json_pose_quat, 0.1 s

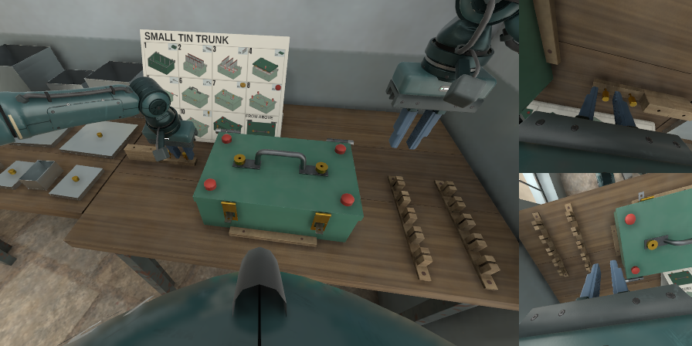R 418 -250 1021, 0 0 -100, 14 99 0, 19. L 575 208 838, 25 -3 -97, 14 99 0, 28. Base. Head 0 48. Camera 108 0 1283, 67 0 -74, 0 -100 0
{"right": {"position": [0.418, -0.250, 1.021], "rotation": [0.001, -0.068, -0.998, 0.000], "gripper": 0.019}, "left": {"position": [0.575, 0.208, 0.838], "rotation": [0.129, 0.069, 0.989, -0.008], "gripper": 0.028}, "base": [0.000, 0.000, 0.000], "head": [0.000, 0.839]}

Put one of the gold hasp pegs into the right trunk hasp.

{"left": {"position": [0.575, 0.208, 0.839], "gripper": 0.000}, "head": [0.001, 0.839]}
